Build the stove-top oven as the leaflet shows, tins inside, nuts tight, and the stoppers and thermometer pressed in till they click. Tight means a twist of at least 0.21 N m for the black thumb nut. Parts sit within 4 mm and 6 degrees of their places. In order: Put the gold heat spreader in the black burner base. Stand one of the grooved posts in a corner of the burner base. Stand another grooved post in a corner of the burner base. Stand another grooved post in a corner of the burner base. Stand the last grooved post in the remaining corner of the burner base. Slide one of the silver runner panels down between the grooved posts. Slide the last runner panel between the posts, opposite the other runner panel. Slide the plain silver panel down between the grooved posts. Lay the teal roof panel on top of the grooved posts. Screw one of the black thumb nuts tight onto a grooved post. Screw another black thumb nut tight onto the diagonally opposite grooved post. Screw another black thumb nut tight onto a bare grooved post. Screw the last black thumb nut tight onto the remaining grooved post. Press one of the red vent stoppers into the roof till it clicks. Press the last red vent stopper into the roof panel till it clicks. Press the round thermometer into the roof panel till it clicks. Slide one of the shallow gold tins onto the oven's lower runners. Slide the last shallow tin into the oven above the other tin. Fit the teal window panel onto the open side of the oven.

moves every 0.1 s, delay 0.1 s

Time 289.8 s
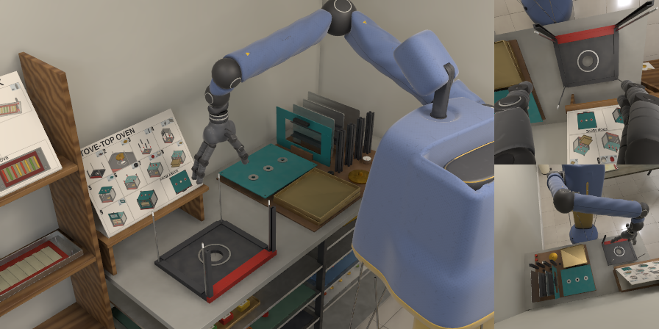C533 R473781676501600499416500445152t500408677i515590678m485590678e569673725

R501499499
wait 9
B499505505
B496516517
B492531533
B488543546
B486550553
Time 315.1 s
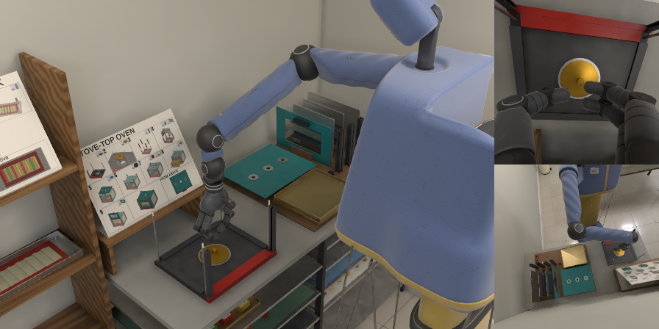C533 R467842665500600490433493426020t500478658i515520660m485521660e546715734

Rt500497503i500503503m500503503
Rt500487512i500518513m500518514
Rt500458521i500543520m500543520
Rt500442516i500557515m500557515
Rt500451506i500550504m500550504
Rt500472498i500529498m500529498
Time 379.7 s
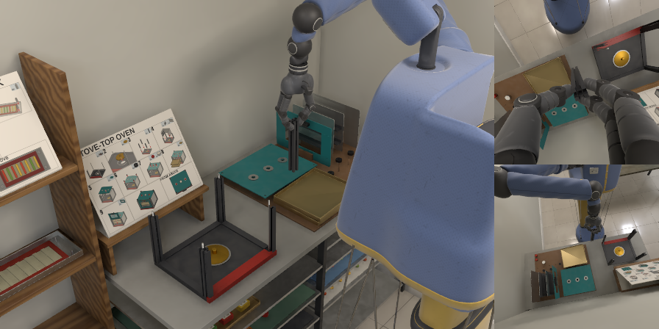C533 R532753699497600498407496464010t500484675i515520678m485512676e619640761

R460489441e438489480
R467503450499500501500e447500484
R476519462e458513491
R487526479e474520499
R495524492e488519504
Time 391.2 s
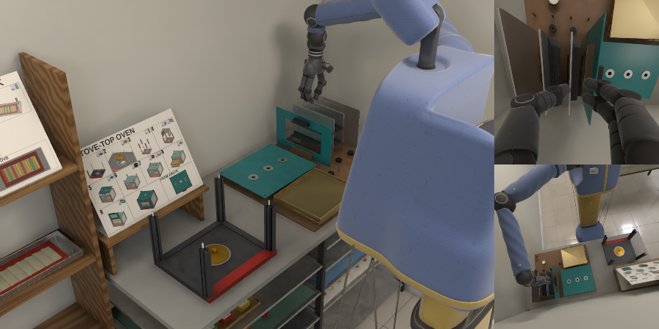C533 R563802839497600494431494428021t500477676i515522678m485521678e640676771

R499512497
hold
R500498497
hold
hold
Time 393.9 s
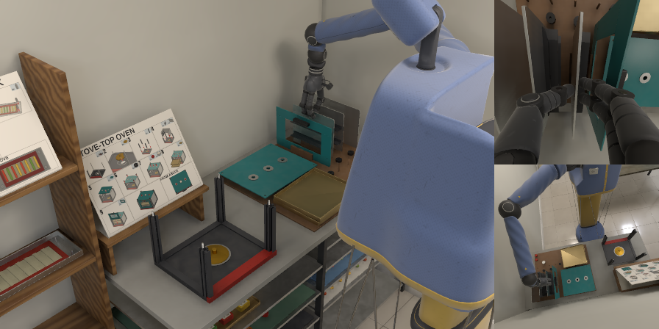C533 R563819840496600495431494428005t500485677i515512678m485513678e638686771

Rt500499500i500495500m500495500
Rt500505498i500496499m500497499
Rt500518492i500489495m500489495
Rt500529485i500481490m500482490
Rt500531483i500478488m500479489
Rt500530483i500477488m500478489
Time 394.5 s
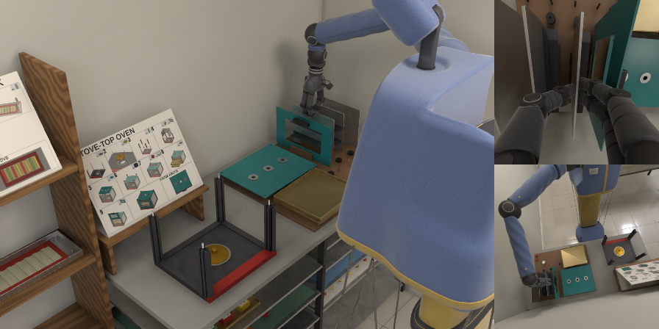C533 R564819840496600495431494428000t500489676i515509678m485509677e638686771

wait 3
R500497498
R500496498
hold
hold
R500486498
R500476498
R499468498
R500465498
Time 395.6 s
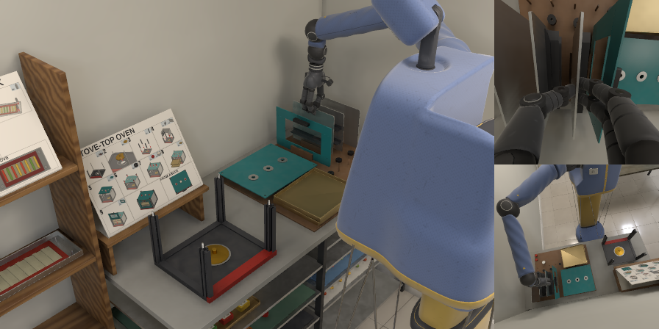C533 R563814840496600496431494428000t500489676i515509678m485509677e639684771

R500457498e497482499
R500448499e498476498
R500438499e499472497
R500432497e499471496
R496428492500497499500e497469495
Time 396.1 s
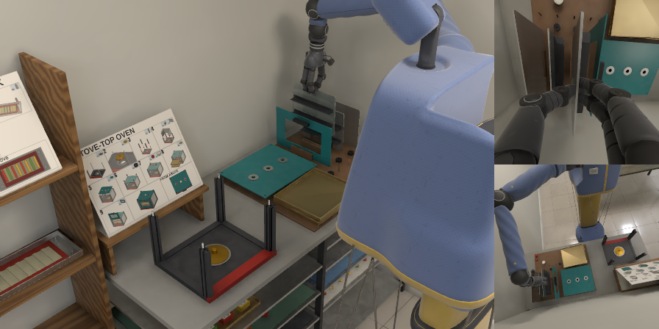C533 R563789840496600496431494428000t500489676i515509678m485509677e643672770

R492431485500494499500e494470495
R483440472499488499500e492474495
R474452459499482499500e491476495
R467469448499478499500e488481496
R464482442499475499500e484479495
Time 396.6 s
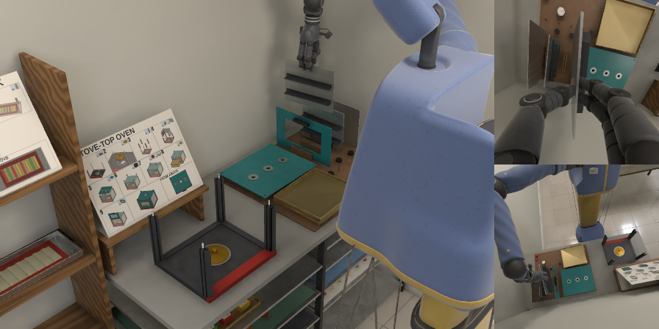C533 R555759828497600496446495416000t500489676i515509678m485509677e646656767

R462492439499474500500e481477494
R462494438499473500500e478481495
R463496438499473500500e476488497
R462496438498473500500e473493498
R462496438498473500500e470492497
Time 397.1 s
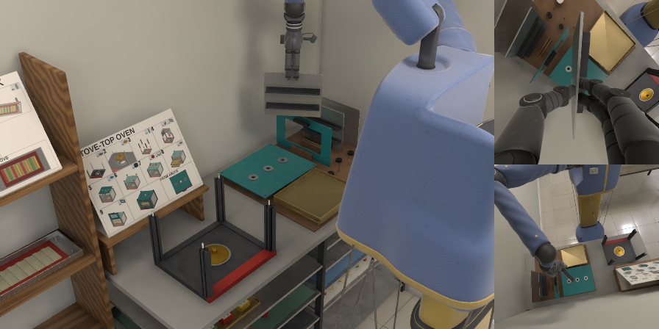C533 R537756797500600495490495401000t500489676i515509678m485509678e639645764

R462497438499473500500e467492496
R462497438499473500500e463490494
R461496438499473500500e461491493
R462495438499474500500e460491492
R462496438499474500500e458491490
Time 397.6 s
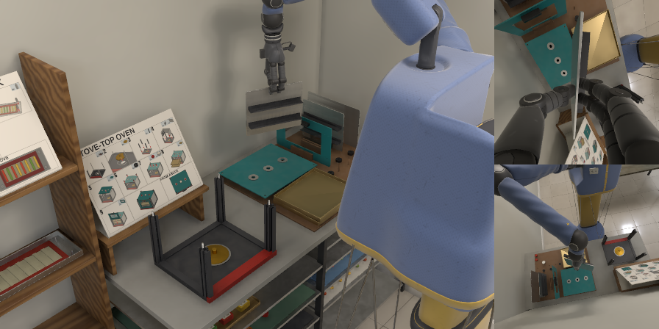C533 R517755766503600495537494407000t500489676i515509678m485509678e622638761

R463496439499474500500e456491488
R463496439499473500500e454492486
R463496439499473500500e453492484
R463496439499474500500e452492481
R463496439499474500500e451492478
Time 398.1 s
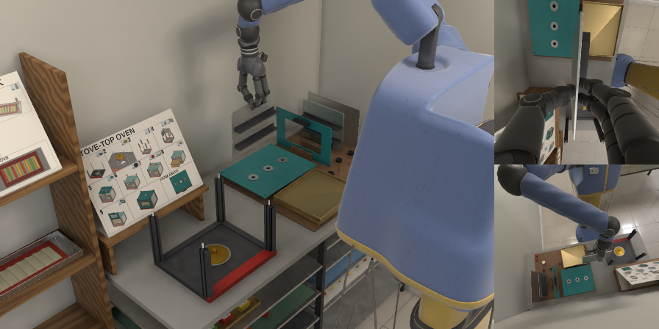C533 R498754735506600496576493435000t500489676i515509678m485509678e599632753

R463496439499474500500e450493475
R463496439499474500500e450493472
R463495439500474500500e450493469
R463495439500474500500e450494467
R463496439500474500500e451494464
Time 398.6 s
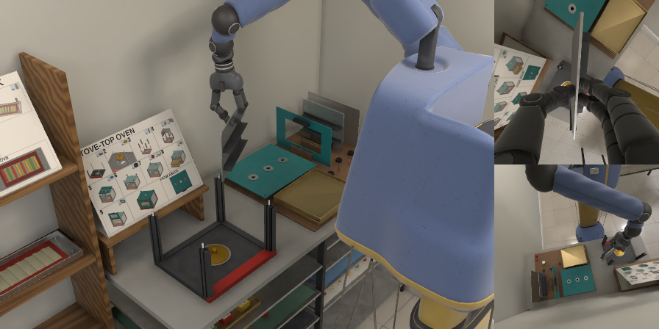C533 R479753703508600499597492477000t500489676i515509678m485509678e573627738

R463497440499474500500e452494460
R463496439500473500500
R463495440500474500500t500529484i500476487
R464496439500474500500
R464497440500474500500e458505455
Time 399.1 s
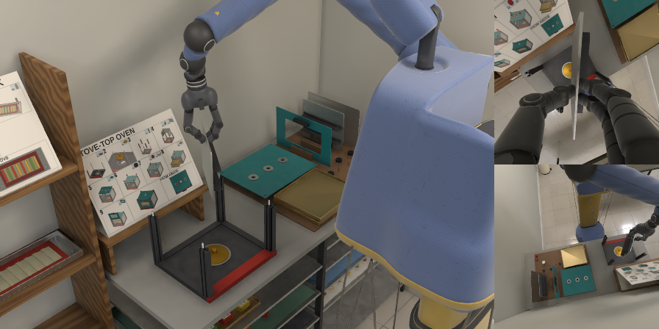C533 R460752672509600502597491524000t500489676i515509678m485509678e548622715

R463497439500474500500e460505451
R463498440500474500500e462503446
R465501442500475501500e466502445
R472514453500480501500e470511457
R482527468500486501500e475519472
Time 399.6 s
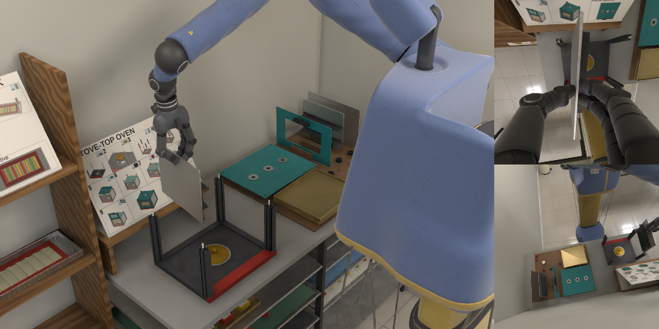C533 R441752642507600506575490565000t500489676i515509678m485509678e528623688

R491530485500493501500
R498523496
R501512501499500501500
hold
hold
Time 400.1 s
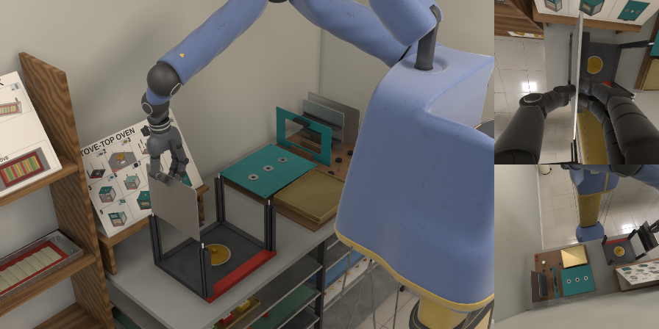C533 R437764636507600506569491572000t500489676i515509678m485509678e520630680

hold
hold
R501498500
hold
hold
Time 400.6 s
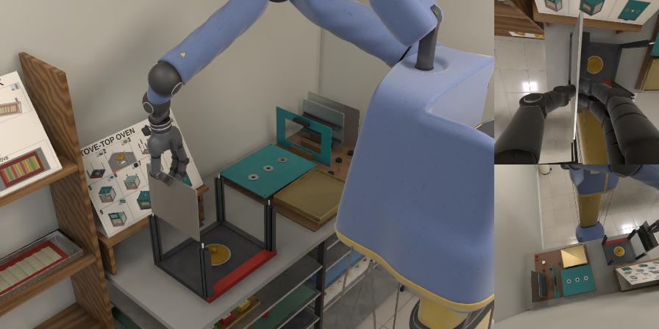C533 R438764636506600506569491572000t500489676i515509678m485509678e520630680

hold
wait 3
R502499500
R503500500
hold
hold
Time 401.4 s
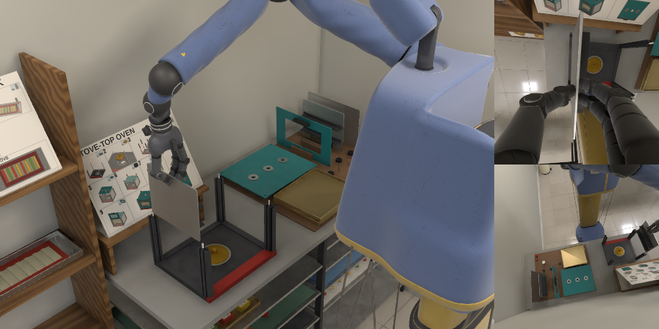C533 R438764636506600506569491572000t500489676i515509678m485509678e521630681

hold
R501501498500501500500
R502505497
R502506497
R501504499
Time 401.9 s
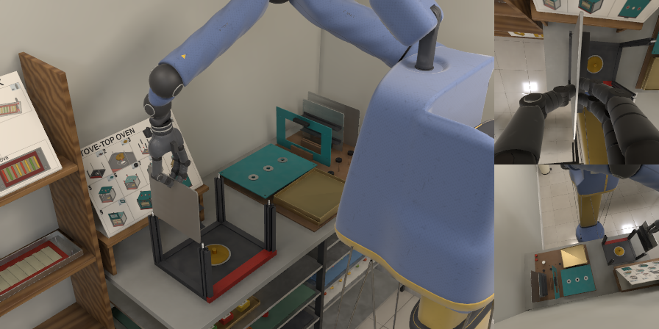C533 R439766635507600506569491571000t500489676i515509678m485509678e520631681

R501504499
R502506499
R502508499
R501508499
R501505499
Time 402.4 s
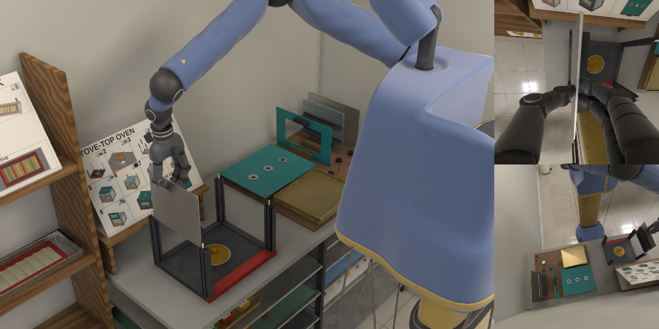C533 R439770635507600506569491571000t500489676i515509678m485509678e519634681

hold
hold
hold
R500509499
R500521498501500499500
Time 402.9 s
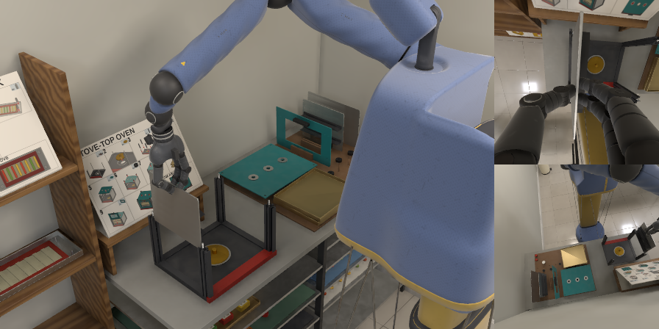C533 R439772635506600506569491571000t500489676i515509678m485509678e519635682

R500533498
R499539498e487541506
R500544499e488549512
R502547500e490555515
R502547500e490551508
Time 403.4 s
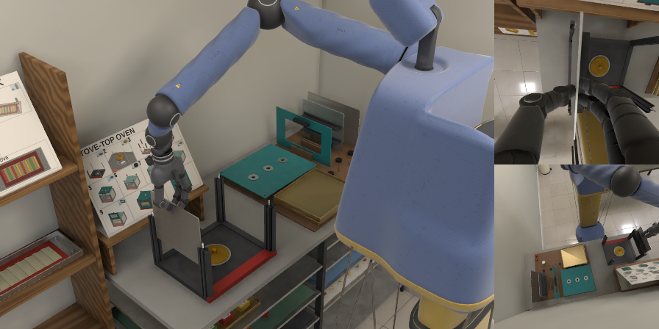C533 R438792635508599507569490571000t500489676i515509678m485509678e513651683

R503546498e491546503
R502539498e494543504
R502532498e496540505
R501523500e498526503
R501514499
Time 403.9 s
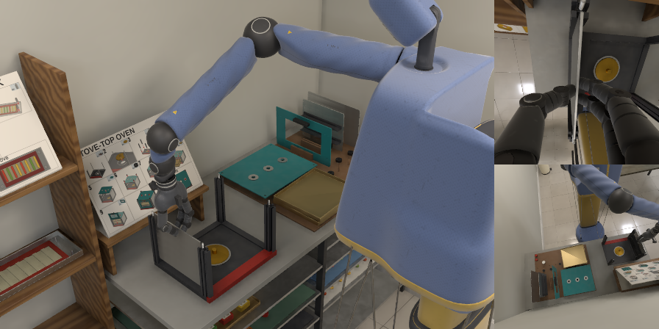C533 R439813635508599507569490571000t500489676i515509678m485509678e510674686

R501506499
hold
hold
R501499500t500522489i500481490m500483492
Rt500508497i500493497m500494498
Rt500499500i500501500m500501500
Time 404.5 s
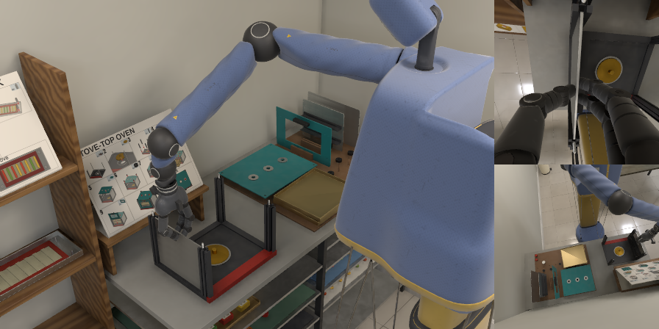C533 R439816635508599507569490571000t500488676i515509678m485509678e509677686

Rt500498500i500502500m500502500
Rt500497500i500503500m500503500
Rt500496500i500504500m500504500
Rt500489500i500511500m500510500
R501499499t500492500i500509500
hold
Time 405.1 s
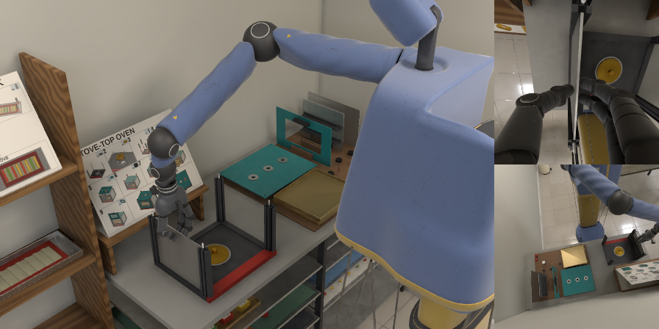C533 R439816635508599507569490571010t500482677i515515678m485515678e509677686

hold
hold
hold
R501497499
R501487499
R502474501500501500500
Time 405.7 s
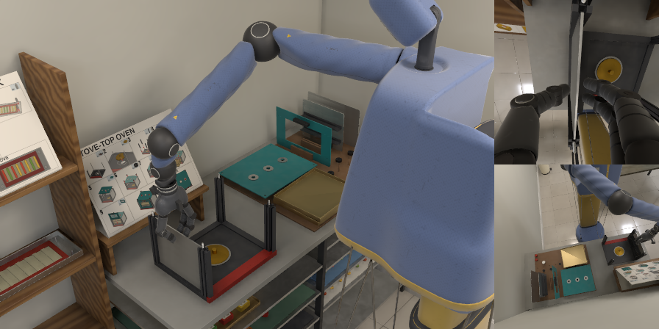C533 R439816635508599507569490571022t500477677i515521678m485522678e509677686

R506460508500504500500
R512454517500507500500
R523464534500514500500
R532480548499520500500
R538492558499524500500
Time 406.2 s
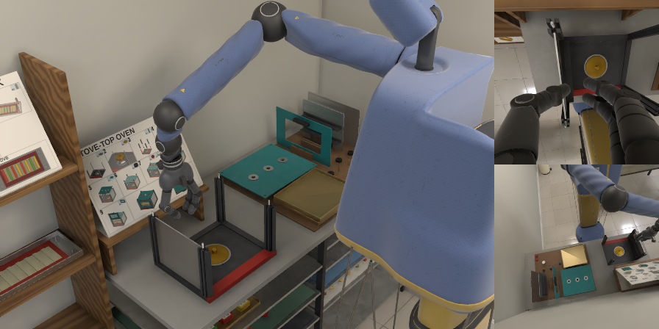C533 R445798645508600506579490560022t500477677i515521678m485522678e516665696

R539497560500524500500
R539499558500524499500
R539498556500524499500e543502549
R538497556500525500500
R538498556500524500500
